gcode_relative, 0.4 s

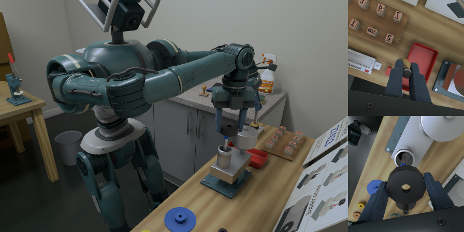R 475 25 234, 0 0 -100, 75 66 0, 55. L 462 299 206, 39 7 -92, 16 -99 -1, 11. Base. Camera 738 -570 573, -56 71 -43, 78 62 1

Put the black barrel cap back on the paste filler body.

T1 G91 G1 X-7.9 Y7.7 Z-23.9 A0.3 B-0.4 C0.1 S44.7
T2 G91 G1 X0.0 Y0.0 Z0.0 A0.0 B0.0 C0.0 S0.4
